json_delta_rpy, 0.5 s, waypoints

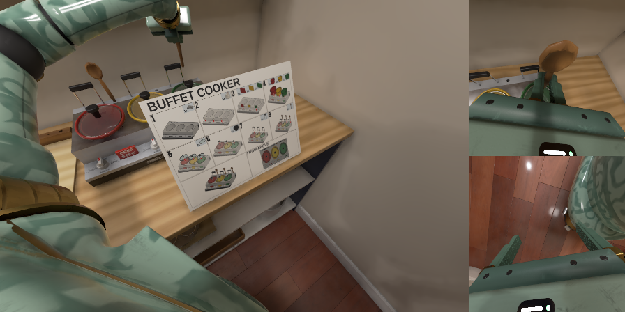R 84 -324 407, -26 0 -97, -1 100 0, 110. L 621 521 1138, 60 51 -62, 63 -77 -1, 12. Base. Head 30 50. Camera 158 38 1309, 55 32 -77, 50 -87 0

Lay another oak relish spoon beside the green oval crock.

{"right": {"position": {"x": -0.4, "y": 0.1, "z": 0.1}, "rotation": {"roll": 0.0, "pitch": -0.1, "yaw": 0.0}}, "left": {"position": {"x": -1.1, "y": 0.3, "z": 0.5}, "rotation": {"roll": -0.1, "pitch": -0.1, "yaw": -0.1}, "grip": 0.07}, "base": {"forward": 6.3, "left": -4.2, "turn_left": -0.6}}
